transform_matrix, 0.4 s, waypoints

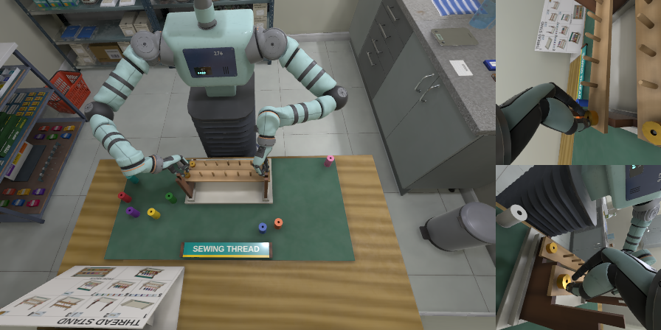R 446 -109 151, 22 36 -91, -79 61 4, 1, tips 13 29 105, 13 49 105, 5 37 62. L 447 199 147, 27 31 -91, -81 59 -4, 2, tips 12 -29 105, 13 -50 106, 5 -37 62. Base. Camera 830 178 913, -48 -5 -88, -1 100 -5
right matrix: -0.565 -0.795 0.223 0.446 -0.710 0.605 0.359 -0.109 -0.420 0.044 -0.906 0.151; gripper: 0.001; thumb: 0.013 0.029 0.105; index: 0.013 0.049 0.105; middle: 0.005 0.037 0.062
left matrix: -0.521 -0.809 0.271 0.447 -0.750 0.586 0.306 0.199 -0.407 -0.044 -0.912 0.147; gripper: 0.002; thumb: 0.012 -0.029 0.105; index: 0.013 -0.050 0.106; middle: 0.005 -0.037 0.062
base: 0.000 0.000 0.000

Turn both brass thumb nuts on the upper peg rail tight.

right matrix: -0.396 -0.908 0.136 0.447 -0.818 0.417 0.397 -0.109 -0.418 0.046 -0.908 0.142; gripper: 0.002; thumb: 0.014 0.030 0.105; index: 0.013 0.050 0.106; middle: 0.005 0.036 0.061
left matrix: -0.348 -0.914 0.209 0.449 -0.837 0.403 0.371 0.198 -0.423 -0.046 -0.905 0.140; thumb: 0.013 -0.029 0.105
